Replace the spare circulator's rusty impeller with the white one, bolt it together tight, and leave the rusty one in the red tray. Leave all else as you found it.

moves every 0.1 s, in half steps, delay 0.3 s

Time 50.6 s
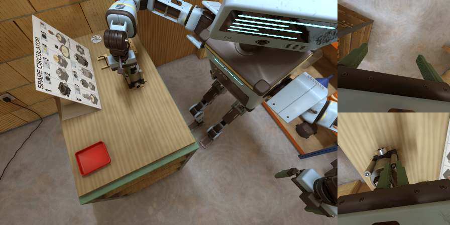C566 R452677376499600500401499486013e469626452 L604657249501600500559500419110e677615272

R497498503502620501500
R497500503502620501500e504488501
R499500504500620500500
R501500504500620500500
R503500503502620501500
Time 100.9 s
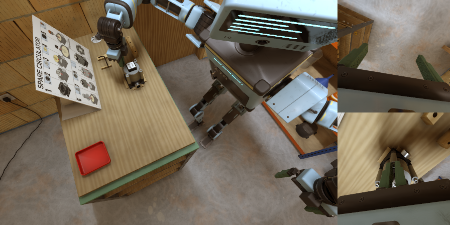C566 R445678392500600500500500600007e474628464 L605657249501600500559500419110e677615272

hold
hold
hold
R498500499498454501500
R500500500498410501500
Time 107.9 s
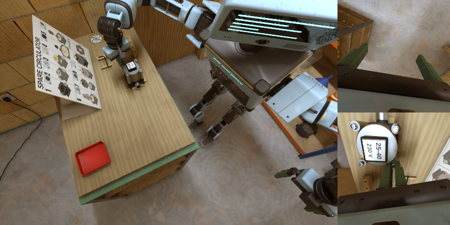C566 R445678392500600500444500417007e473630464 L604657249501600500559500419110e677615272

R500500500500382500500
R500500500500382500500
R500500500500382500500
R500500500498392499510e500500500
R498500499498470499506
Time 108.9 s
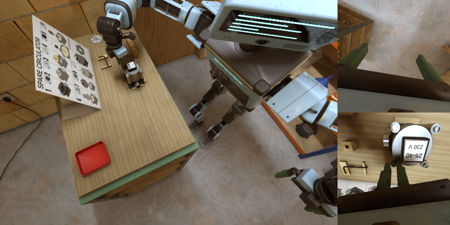C566 R444678392500600500549500413013e473632464 L605657249501600500559500419110e677615272

R501500504501618498500
R503500505501618498500e502494501
R503500505502618501500
R503500503502618501500
R504500501500618500500e503492503
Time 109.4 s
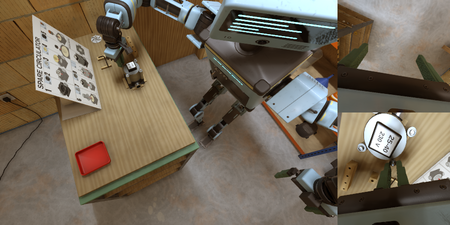C566 R444678393500600500445500417013e473631464 L604657249501600500559500419110e677615272

R504500501500620500500
R503500497500620500500
R502502494500618500500
R498500491502618501500e498494493
R496500493502618501500e498488491
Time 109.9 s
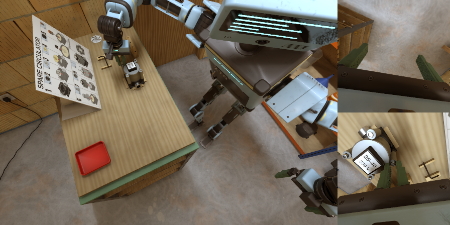C566 R445678393500600500401500512013e474630465 L605657249501600500559500419110e677615272

R493498496500618500500
R496498501500618500500
R497500503500618500500e502494501
R499502504500618500500
R501500504500618500500
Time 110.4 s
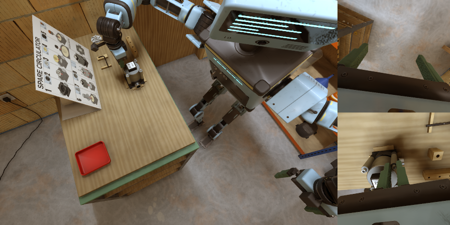C566 R444678392500600500476500597013e473628463 L604657249501600500559500419110e677615272

R503500505502618499500e503492503
R504500501502616499500
R506500495500610500500
R506502495500574500500
R502500499500532500500
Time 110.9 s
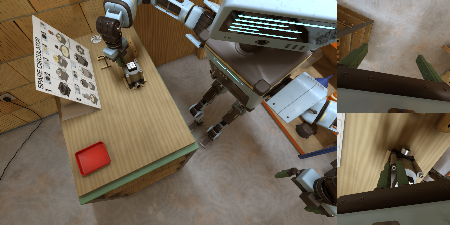C566 R444677393500600500567500574013e474627464 L605657249501600500559500419110e677615272

hold
hold
R500500500500450500486
R500500500500402500500e500500500
R500500500500382500500
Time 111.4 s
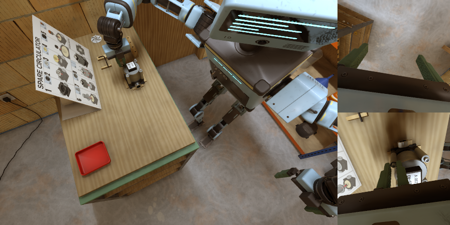C566 R445678392500600500588500547013e474627464 L604657249501600500559500419110e677615272

R500500500500382500500
R500500500498382499500e499506502
R500500500498382499500
R498500499499382502500
R498500499499382502500e500500500
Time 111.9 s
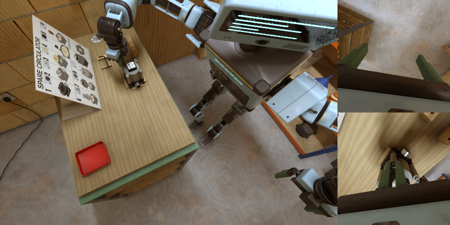C566 R445678392500600500496500600008e474628464 L604657249501600500559500419110e677615272

R498500499498382499500
R498500499498382499500
R500500500500382500500
R500500500500382500500e500500500
R500500500498382499500
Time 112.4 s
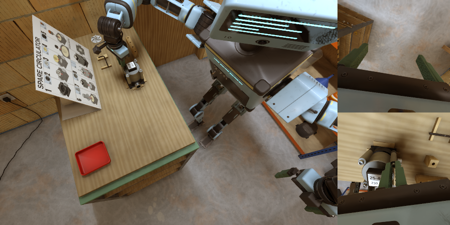C566 R445678392500600500414500551008e473629464 L605657249501600500559500419110e677615272

R501500498498382499500
R501500498500382500500
R501500498500382500500e500500500
R500500500498382499500
R500500500498380499500
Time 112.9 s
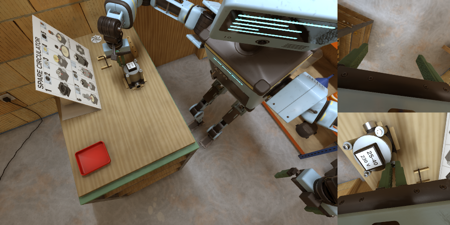C566 R445678392500600500415500447008e473631464 L604657249501600500559500419110e677615272

R500500500500380500500e499502498
R500500500500382500500
R500500500500382500500
R500500500500382500500e500500500
R500500500500382500500
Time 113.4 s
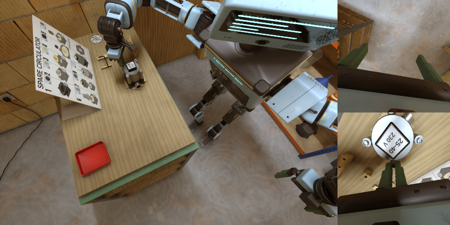C566 R445677392500600500509500400008e473631464 L604657249501600500559500419110e677615272

R500500500500398500510
R498500499500480500505
R497500497500568500500
R494500498500610500500e501492498
R496500501500616500500
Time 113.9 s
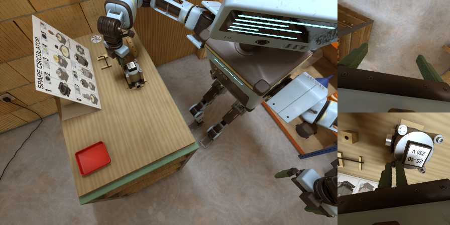C566 R444677392500600500578500437013e473632464 L605657249501600500559500419110e677615272

R498500501500618500500
R501502504501618498500e503494503
R501500504500618500500
R501498504500618500500
R503498503500618500500
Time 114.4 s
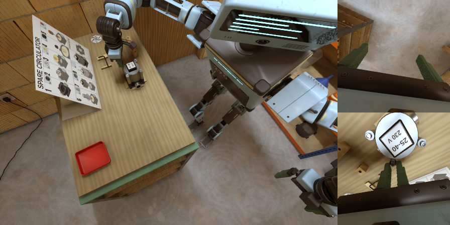C566 R444678392500600500483500401013e473631464 L604657249501600500559500419110e677615272

R503500503500618500500e503498505
R503500503502618501500
R504500501502620501500e502492501
R503502497500618500500
R502500492500618500500
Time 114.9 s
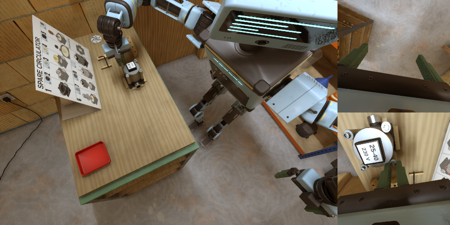C566 R444677393500600500405500470013e474630465 L604657249501600500559500419110e677615272

R498500491500618500500e498488491
R494500492500618500500
R494498498500618500500
R495500503500618500500
R497500503500620500500e502494501
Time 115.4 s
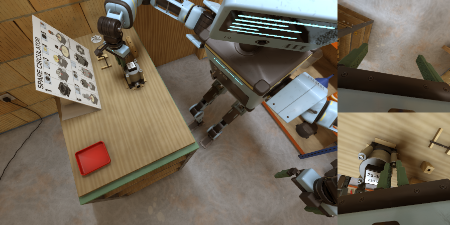C566 R444677392500600500438500579013e473628464 L604657249501600500559500419110e677615272

R501500504501618498500
R501500504501618498500
R501502502502618501500e503492503
R504500499502616501500
R507498496500608500500
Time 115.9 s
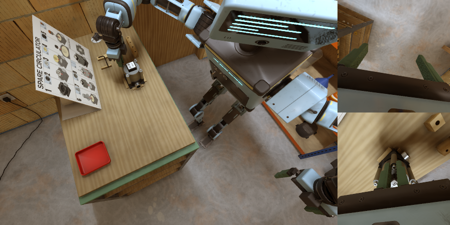C566 R444677393501600500532500595013e474628464 L605657249501600500559500419110e677615272

R505502497500570500500
R502502499500528500500
R500500500
hold
R500500500500494500487
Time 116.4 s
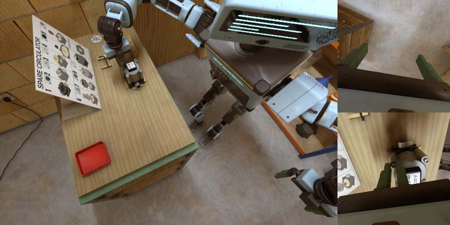C566 R445678392500600500588500548013e474627464 L605657249501600500559500419110e677615272

R500500500500456500500
R500500500500410500500e499500498
R500500500500386500500
R500500500500382500500
R500500500500382500500e500502500
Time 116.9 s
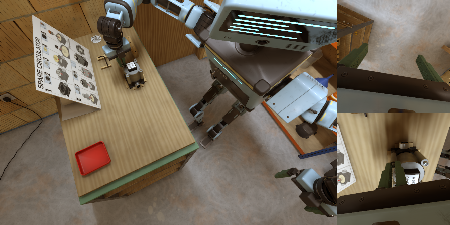C566 R445677392500600500568500574009e474627464 L604657249501600500559500419110e677615272

R500500500500382500500
R500500500500382500500
R500500500498382499500
R500500500498382499500e500500500
R500500500498382499500
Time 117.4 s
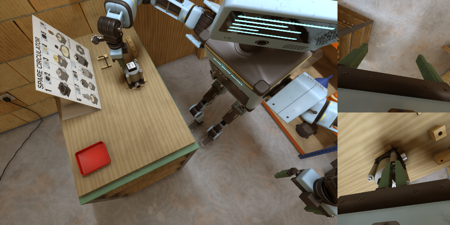C566 R445677392500600501466499594008e474628464 L604657249501600500559500419110e677615272

R500500500500382500500
R500500500500382500500
R500500500498382499500e500500500
R500500500498382499500
R500500500500382500500
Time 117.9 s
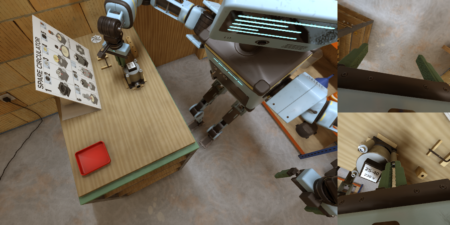C566 R445677392500600501401500512008e473630464 L604657249501600500559500419110e677615272

R501500498500382500500
R501500498498382499500e499502498
R500500500498382499500
R500500500500382500500
R500500500500382500500e500500500
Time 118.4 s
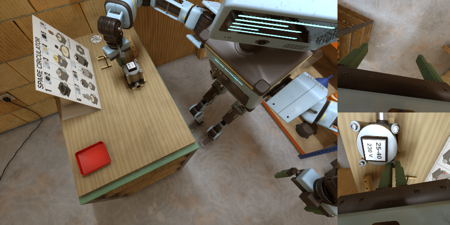C566 R445677392500600500444500417008e473631464 L604657249501600500559500419110e677615272

R500500500500382500500
R500500500500382500500
R500500500500380500500
R500500500500392500510e500500500
R499500498500470500505
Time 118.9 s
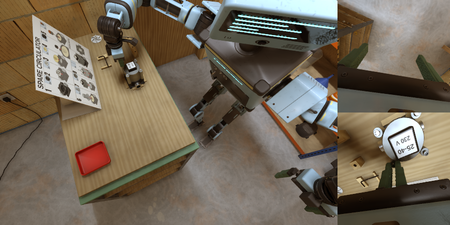C566 R445677392500600500548500412008e473632464 L605657249501600500559500419110e677615272

R497502497500560500500
R497502497500608500500
R497500497500620500500e501494498
R498500501500620500500
R499498504500618500500
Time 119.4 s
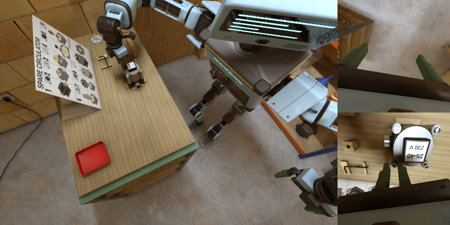C566 R444677392500600500549500413018e473632464 L604657249501600500559500419110e677615272

R500500506500618500500e503498505
R501500504500618500500
R503500503500618500500e505492506
R503500503500618500500
R504500501500618500500
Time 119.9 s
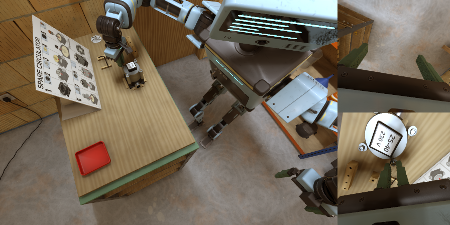C566 R444677393500600500444500417013e473631464 L604657249501600500559500419110e677615272

R504500501502618501500
R503502497502618501500e501492498
R502500492500618500500
R498500491500618500500
R495500494500618500500e498494493
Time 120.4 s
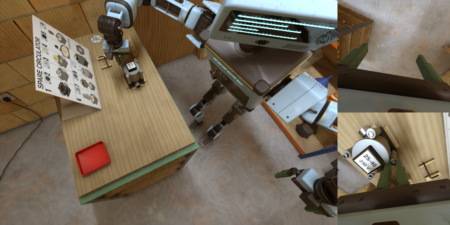C566 R445677393500600500401500511013e474630465 L604657249501600500559500419110e677615272

R494500498500618500500
R496498501500618500500
R497500503500618500500e502494501
R499500504500618500500
R501500504501618498500
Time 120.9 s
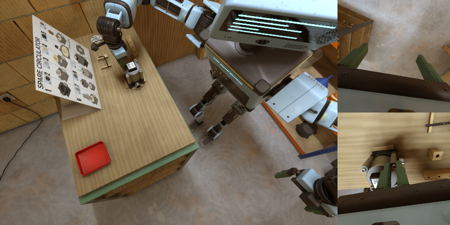C566 R444677392500600500465500594013e473629464 L604657249501600500559500419110e677615272

R501500502502618499500e502494501
R504500501502618501500
R507500496502612501500e502488499
R506500495500574500500
R502500499500530500500
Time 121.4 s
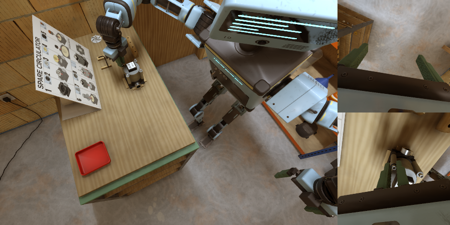C566 R444677393500600500567500574013e474627464 L604657249501600500559500419110e677615272

R500500500
hold
R500500500500496500486
R500500500500460500500
R500500500500414500500
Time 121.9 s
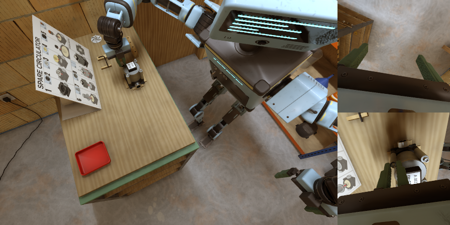C566 R445677392500600500588500548013e474626464 L604657249501600500559500419110e677615272

R500500500498388499500
R500500500498382499500e500500500
R500500500500382500500
R500500500500382500500
R500500500498382499500
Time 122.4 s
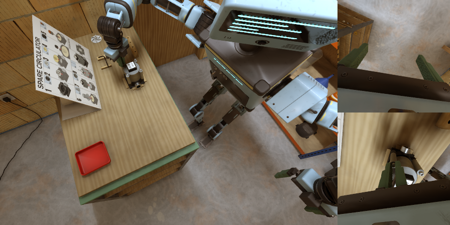C566 R445677392500600500532500595008e474627464 L604657249501600500559500419110e677615272

R500500500498382499500e499506502
R500500500498382501500
R500500500498382499500
R500500500500380500500e500502500
R501500498500380500500
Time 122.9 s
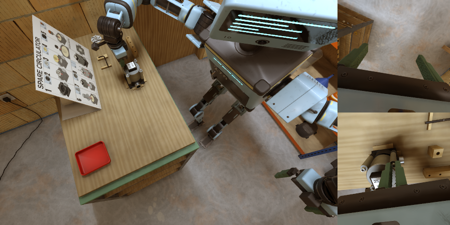C566 R445677392500600500430500572008e473629464 L604657249501600500559500419110e677615272

R501500498498382499500
R501500498498382499500e500500500
R501500498498382499500
R501500498500382500500
R501500498500382500500
